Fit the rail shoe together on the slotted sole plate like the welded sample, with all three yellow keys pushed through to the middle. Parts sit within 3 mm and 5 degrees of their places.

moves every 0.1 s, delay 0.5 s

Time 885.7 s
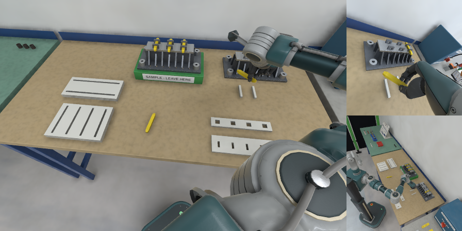C556 R578611373502600503582497557007t514536624i523558625m506558625r490543555l478542551e609552293 E465556

R515497511501520500500
R515498511500519500500
R514498510500519499500
R512500509500517499500
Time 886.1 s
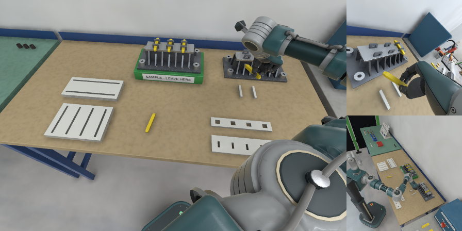C556 R584610377502600503593497536007t514536624i523558625m506558625r490543555l478542551e607552298 E465556

R510501507501514500500
R507504505501509500500
R505505502501506500500
hold
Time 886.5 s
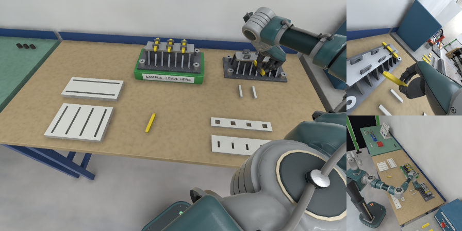C556 R590609382503600501600497509007t514536624i523558625m506558625r490543555l478542551e603552305 E465556

hold
hold
hold
R500499500
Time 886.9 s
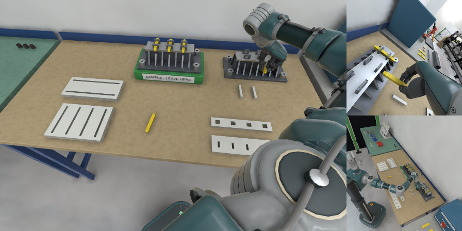C556 R594611386504600501600496491007t514536624i523558625m506558625r490543555l478542551e598553311 E465556

R501499502501500500500
R502500504502500500500
R502500504
R501500503501500501500
R500501503500500501500
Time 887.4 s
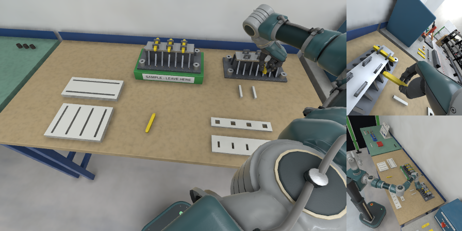C556 R594611386504600502599496490007t514536624i523558625m506558625r490543555l478542551e598553311 E465556

R500501503499500500500
R500501504
R500500504
R501499504
